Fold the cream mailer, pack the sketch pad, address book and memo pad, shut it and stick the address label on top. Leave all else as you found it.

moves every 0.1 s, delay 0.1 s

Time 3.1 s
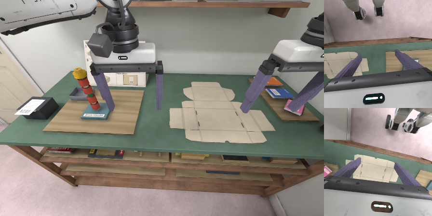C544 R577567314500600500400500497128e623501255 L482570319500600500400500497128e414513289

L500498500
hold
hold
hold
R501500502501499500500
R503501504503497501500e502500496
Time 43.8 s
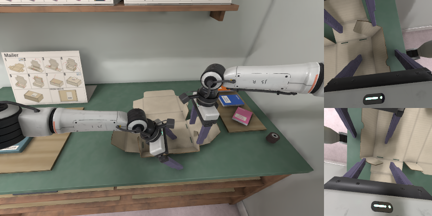C544 R538619332498600498488502599093e600533293 L519635318554584506509501400126e414557293

R498505526e486500507
R498508523e488503506
R499510520e490505505 L499510494
R499511515e492506504 L499502500
R500511511 L499493508
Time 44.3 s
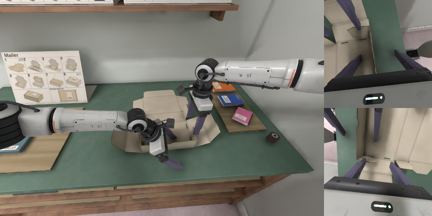C544 R537620343498600498488501599092e593534297 L519635318554584506509501400127e414557293

R501509506 L498491521496500500500
L498494530
L496500533
L496502532
L497507524
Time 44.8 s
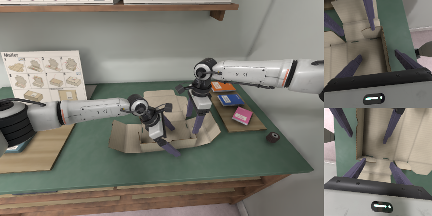C544 R537620345498600497488503599093e591535298 L517632329553585501509496400126e417557294

L499511515
L500512507
R501505504 L500513502
R501494504 L499513501
R500482509503500500500
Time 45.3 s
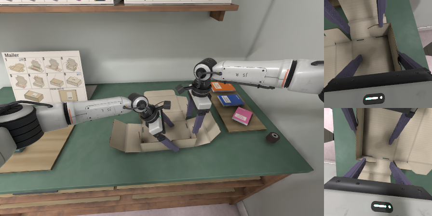C544 R537620346498600498488502599092e591535298 L517635337554584503509498400125e420559295

R498482525504500501500 L499512500
R496489541505500502500
R495497548505500502500
R495500546506500501500
R495501537505500501500
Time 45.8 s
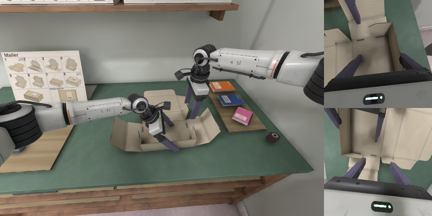C544 R535613361496600505488495599092e585534300 L517635337554584504509499400126e420559294

R497501527504500501500
R499502515
R500502506
hold
hold
hold
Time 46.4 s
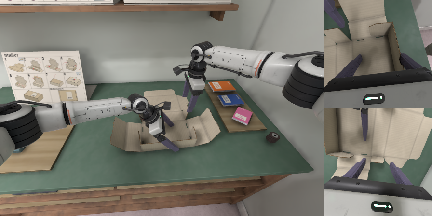C544 R534613372495599510488489599092e576536303 L517635337554584505509499400126e420559294

hold
R501503502
hold
R500503502
hold
hold
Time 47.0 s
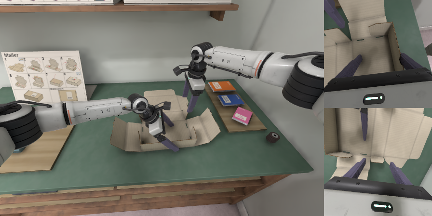C544 R534613372495599510488489599092e576537303 L517635337554584505509499400126e420559294

hold
R499512503
R499523504501501500500
R500529503
R501529500500500500500
R500527498
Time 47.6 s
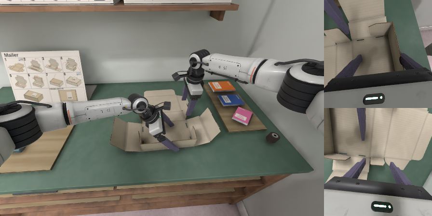C544 R534621373496599511489488599092e575541303 L517635337554584505509499400126e420559294

R500524497499500500500
R501514494497500500500
R501501491496500500500
R502492490495500499500
R502488489495500499500
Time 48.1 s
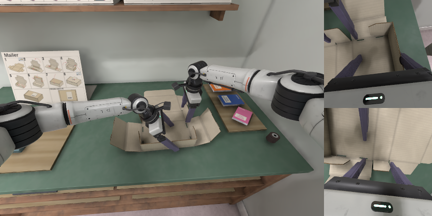C544 R534629370496600508489492599093e575545303 L517635337554584505509499400126e420559294

R502486486494499499500
R503486483493500499500
R502486479490500498500
R503488475488499497500
R503493474491500498500
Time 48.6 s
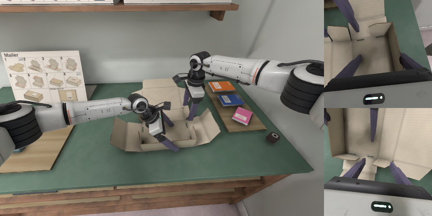C544 R535620363498600499489500599093e577540302 L517635337554584505509499400126e420559294

R503498474e516490496
R504505473496500500500 Le506503501
R504509474
R504513476497500500500
R504515481498500500500
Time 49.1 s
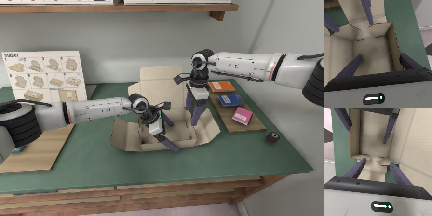C544 R536616351499600495489505599092e585534300 L517635337554584505509499400126e420559295

R503518488501500500500
R502518495504500500484 L499509498
R502517498 L499500494
L498487489
L491473490
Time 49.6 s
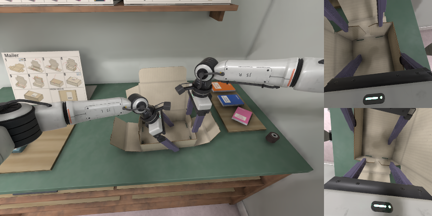C544 R536619346498600503489497599091e593533298 L517635337554584505509500400127e420558295

L482464495
L475459497
L472457497499500500460
L468460497499502501460
L463466497501505501460
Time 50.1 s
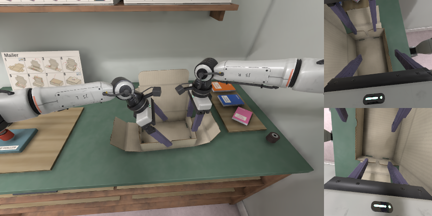C544 R536620346498600501488499599075e592534298 L506615332553584502509497400126e407548291

L458478497506513503460
L454489497510520505460
L450497497512524505460
L448500497513525505460e475495479
L448502497513525506460
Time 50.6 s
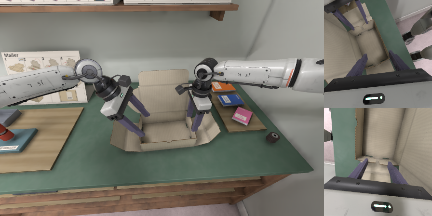C544 R536620346498600501488499599075e592534298 L482603330549587501482511402072e392543282

L448501497513524506470
L448501497512524506500
L449502498512525506500
L455509498512524505500
L462517498511522504500
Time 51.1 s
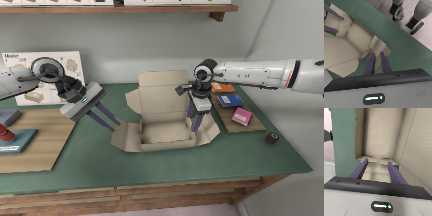C544 R536620346498600501489499599075e592534298 L454604327540592503439529426020e379542268

L473528498508518503500
L484536499505513502500
L491533499503509501500
L495525500503506501500
L498514501
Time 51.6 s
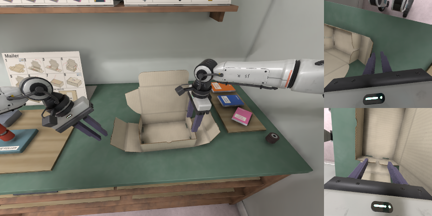C544 R536620346498600501488499599075e592534298 L440618325538593504419535453020e375547261

L499506501500501500500
hold
hold
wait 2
L501501503
hold
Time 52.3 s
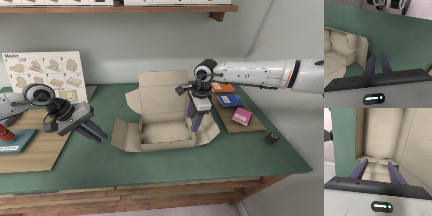C544 R536620346498600501488499599075e592534298 L440622325537593505418536456020e374548260

hold
hold
L511508503e505500509
L521514505500500500530
L523509505
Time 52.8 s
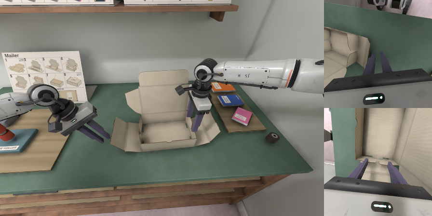C544 R536620346498600501489499599075e592534298 L442623326538593504418536456020e375548262

L522500504500502500500
L527487504502506501500
L533478505504510501500
L539478506505513500500
L541483506505514501500
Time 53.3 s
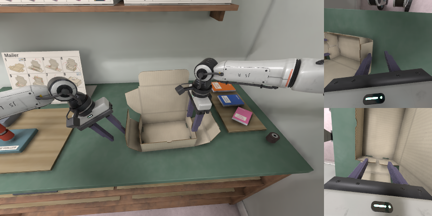C544 R536620346498600501488499599075e592534298 L458617328537593505413536467050e381547270

L541491505505514502500
L539499505504512503500e527494526
L533508505502508503500e524498521
L526514504502504502500
L516517501503501504500
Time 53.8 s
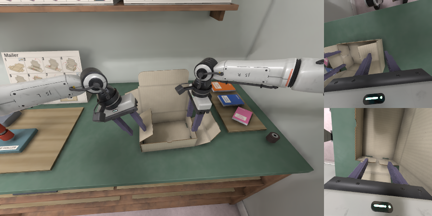C544 R536620346498600501488499599075e592534298 L478615331533594504407534488050e394545283

L510516500504499507496
L505517499505498511500
L502518499507498514493
L500518499508498516500
L498516499509498515497
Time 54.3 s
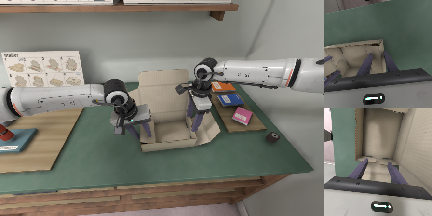C544 R536620346498600501488499599075e592534298 L482624330515598515402517489043e403545289

L496513500509499513500
L494511500508500511460
L493509500508500507500
R501511501499500500500 L494508499508500503500
L499508499
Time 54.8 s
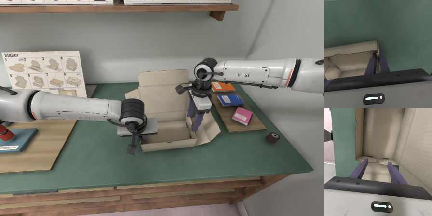C544 R537620346499600501489499599075e592534298 L480628329496595532401500488010e412544294

hold
hold
hold
hold
hold
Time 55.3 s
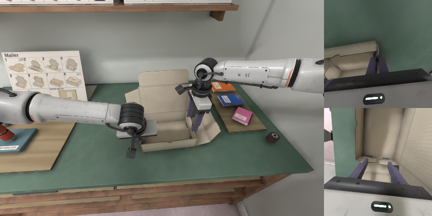C544 R536620346498600501488499599075e592534298 L479628329496594534401500489008e411544294

hold
R500498500
R498486500499499500460
R491481501501491503460
R484485499503483505460
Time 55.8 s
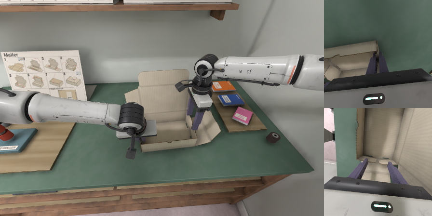C544 R536617345498600500488500599076e592532297 L479628329496594534401500489008e411544293

R477492498504477506460
R473496498505473506460
R471498497505472507464
R471498497504472507500
R471497497504472507500
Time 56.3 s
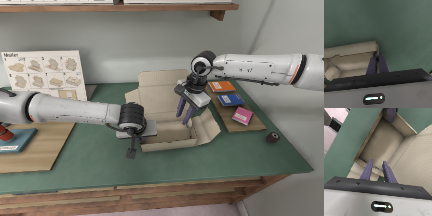C544 R522612344485599505443487581028e593533297 L479628329496594534401500489008e411544293

R472497497505472508500
R472498496505472508500
R472498496505472507500
R472498497505472507500
R472498498505472507500
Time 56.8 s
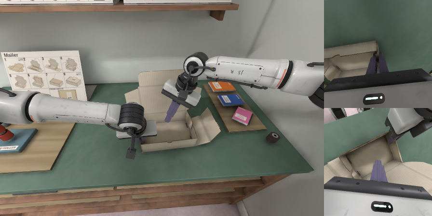C544 R506610341470595501412472539000e589537299 L479628329496594534401500489008e411544293

R471501500504476507500
R469503504504481508500
R465507510505485509500
R462510514505487509500
R465511514504490508500
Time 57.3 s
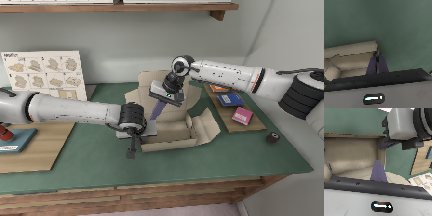C544 R488611344457590495410457500000e579545302 L479628329496594534401500489008e411544293

R472509512504493506500
R485505508503496504500
hold
hold
hold
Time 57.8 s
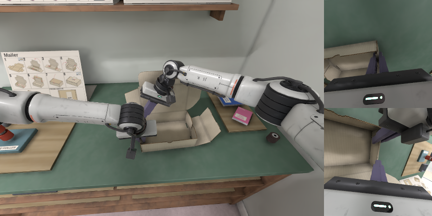C544 R479614348450586494414450490000e569550303 L479628329496594534401500489008e411544293

hold
hold
hold
R500500500
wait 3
R497506500 L501507500500500499508
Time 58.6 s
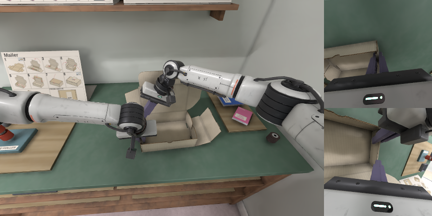C544 R479614347450586495414450490000e569550303 L479628329496594534401500489008e411544293

R495512498
R496515498
R499514500
R499513501 L500508499499500500508
R499517501
